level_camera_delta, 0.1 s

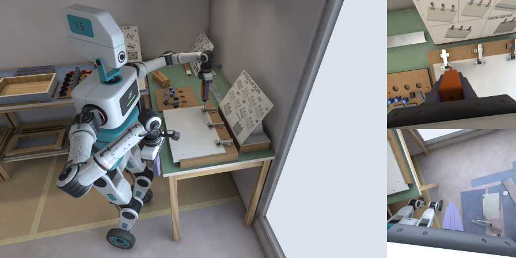R -138 748 632, 0 100 0, -19 0 -98, 0. L 81 840 1355, 0 100 0, 22 0 -98, 42. Base. Camera 1028, 1 64 77, 100 -1 0

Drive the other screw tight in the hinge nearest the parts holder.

R499500500 L500505500500500500460 B500500500
